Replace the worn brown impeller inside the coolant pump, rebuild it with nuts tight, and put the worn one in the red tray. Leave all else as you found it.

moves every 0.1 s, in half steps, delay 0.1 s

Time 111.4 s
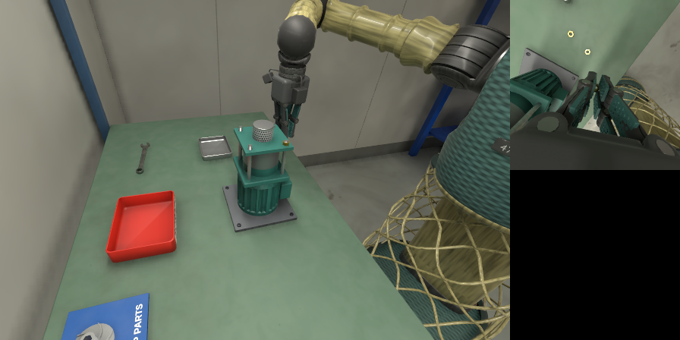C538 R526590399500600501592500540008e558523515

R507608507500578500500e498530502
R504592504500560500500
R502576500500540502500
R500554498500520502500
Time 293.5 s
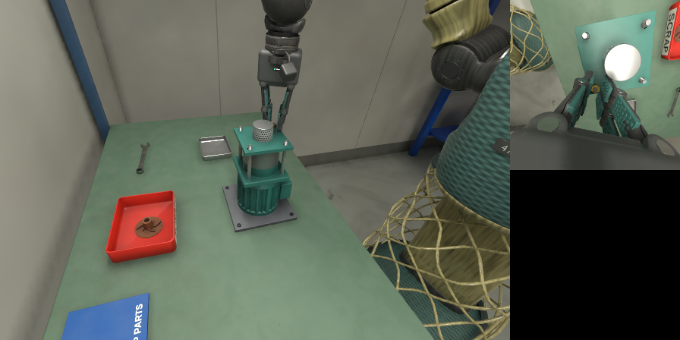C538 R515563373500600501400500495016e566438458

R500500498500388500500e465562563
R502498496500388500500e465566561
R500500500500390500500
R500500502500388498500e472558545
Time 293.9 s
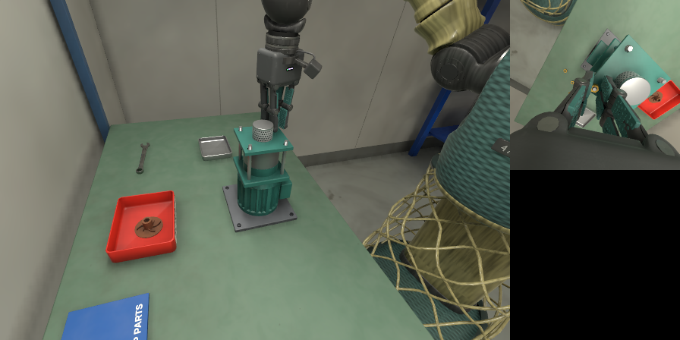C538 R515563373499600501437500423016e559451470

R502500498500388498500e469560539
R502500498500388500500
R500500500500390500500e478548530
R502500498500390500500
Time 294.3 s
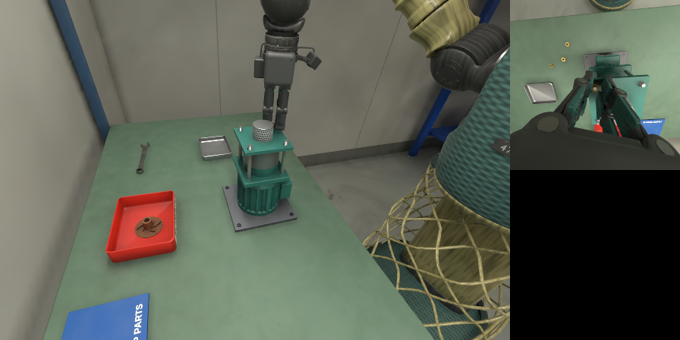C538 R515563373500600501514501401016e554462478

R500500498500392500500e482544524
R500500500500394500500
R500500500500394500500e486540519
R502500498500394500500
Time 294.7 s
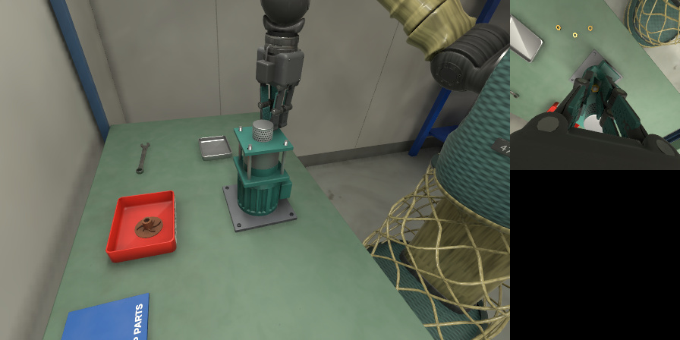C538 R515563373500600501581501441016e550471482

R502500498500394500500e487534513
R502498498500392500500
R500500500500394500500e489532513
R500500500500394500500
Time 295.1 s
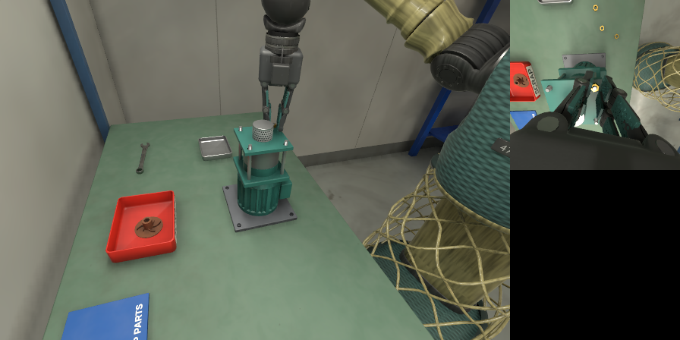C538 R515563373499600501599501517016e548477485

R500502500500406498500
R502500498500446500500
R502498498500482500500
hold
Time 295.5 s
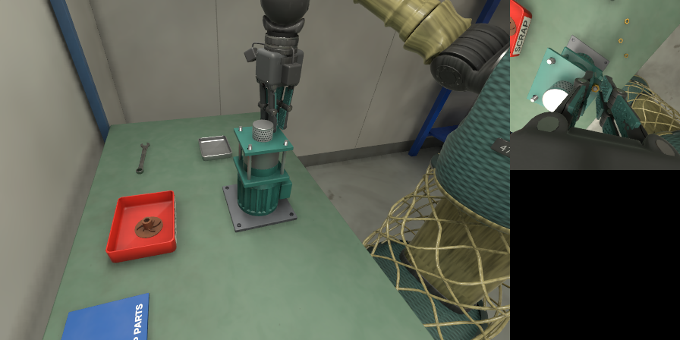C538 R515563373500600501582500558016e547480486

hold
R500500500500502500484
hold
hold
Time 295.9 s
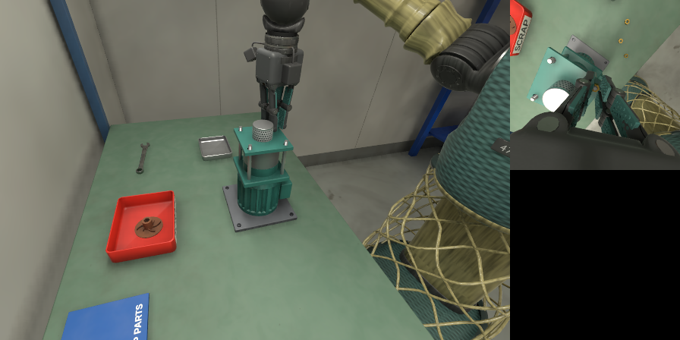C538 R515563373500600501582500557008e547480486

hold
R502500498500512500500e498504502
R502500500500550500500
R502500500500586500500e505484494
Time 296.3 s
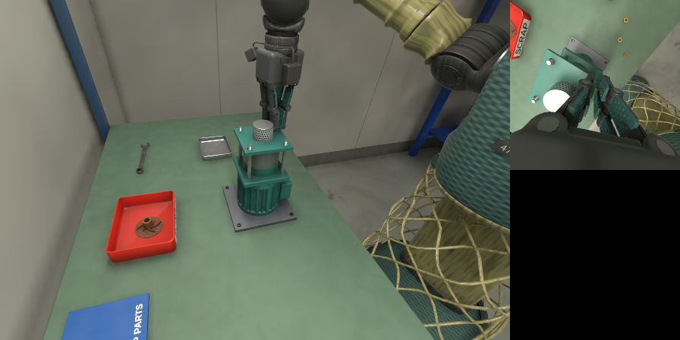C538 R515563373500600500590500543008e547480486

R500500500500602500500
R500500500500606500500
R500500500502606500500e509470485
R500500500502604500500
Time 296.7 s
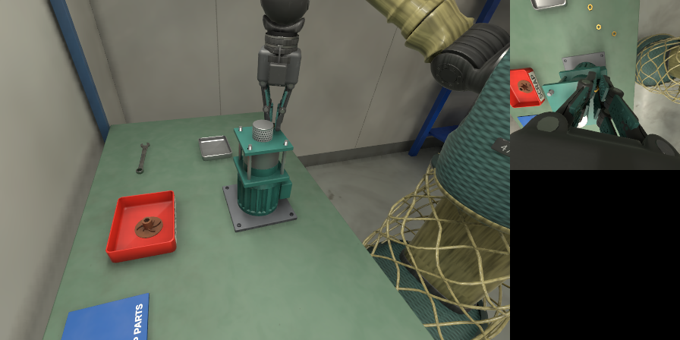C538 R515563373500600500595500468008e549474484

R500500500500606500500e511470485
R500500500500608500500
R500500500502608500500e514462481
R500500500502610500500
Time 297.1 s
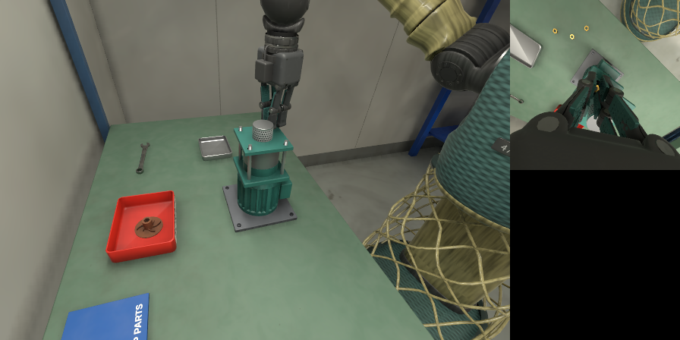C538 R515563373500600500544500410008e552466480

R500500500502610500500e518456474
R500500500502608500500
R500500500500610500500e521450468
R502500500502612500500e523448466
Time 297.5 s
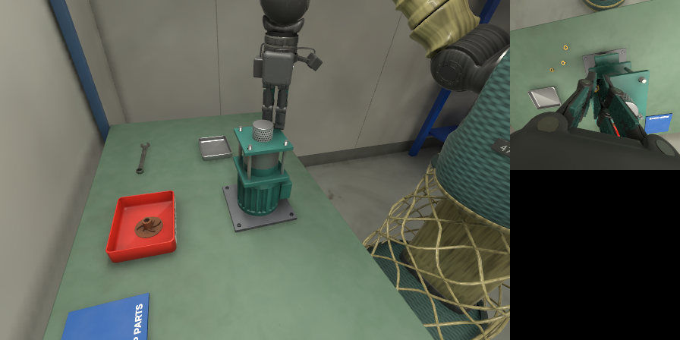C538 R515563373500600500464500407008e556456475

R502500500502612500500e525444458
R502500500502614500500e530440449
R502500500502614500500e533438443
R502500500502614500500e535438437
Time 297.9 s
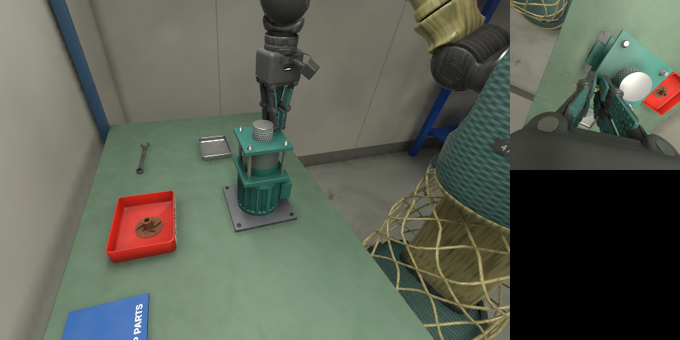C538 R515563373500600500406500465008e562444465

R500500500502596500500
R500500500502552500500e517468464
hold
hold
